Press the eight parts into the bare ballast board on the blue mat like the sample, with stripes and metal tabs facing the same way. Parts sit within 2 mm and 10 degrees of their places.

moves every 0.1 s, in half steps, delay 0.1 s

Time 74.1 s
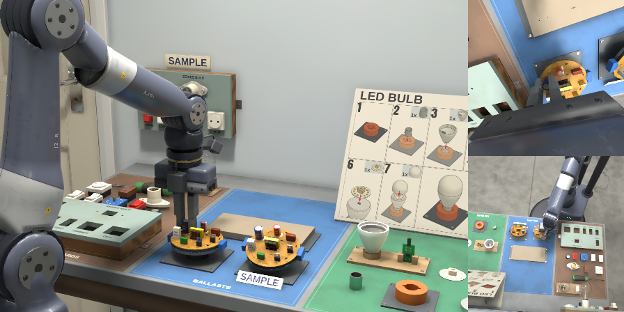C516 R474626554501600500592499462014e427520502

R500496500
R501480499
R503458497501502499540
R506438492501502499540
R511426485501500501540
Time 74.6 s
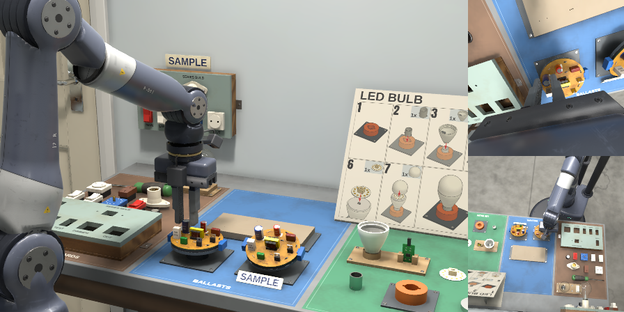C516 R474621554500600500592500461025e425519500

R516430475500500503540
R520438469500500500533
R522454467
R518470473
R509486484
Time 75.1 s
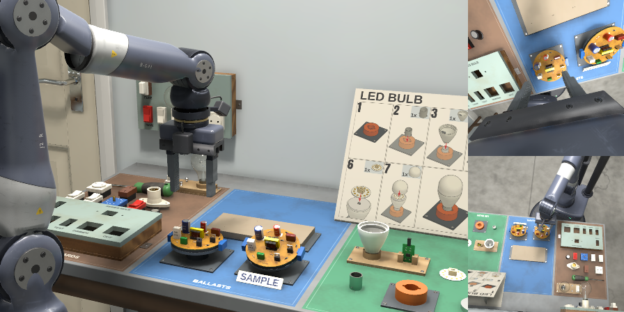C516 R478604548500600501592500461070e420518493

hold
R500500500
hold
hold
hold
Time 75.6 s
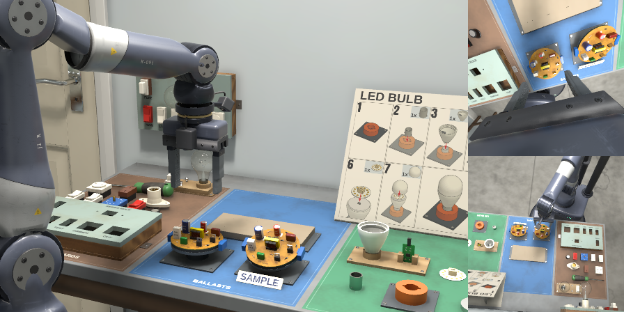C516 R479603546500600500592500461076e419518492

hold
hold
hold
hold
R501500499
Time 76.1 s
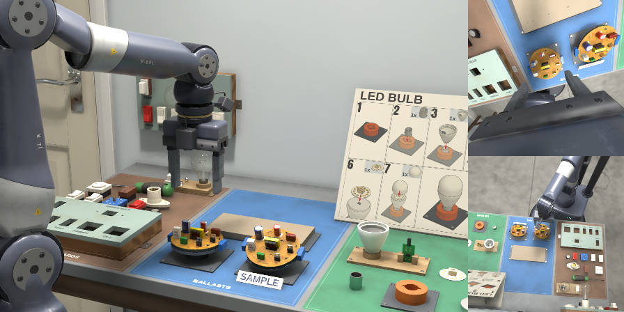C516 R479603546500600500592500461076e419518492

hold
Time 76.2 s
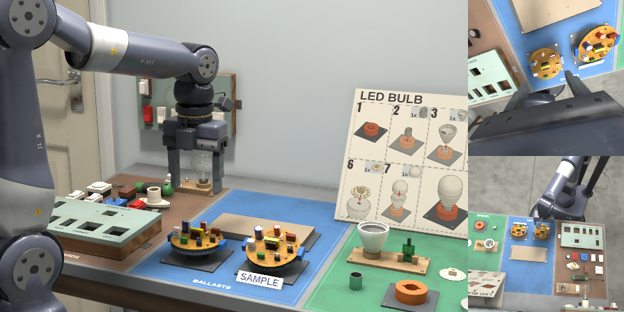C516 R479603546500600500592500461076e419518492

R500500500
R500500500
done
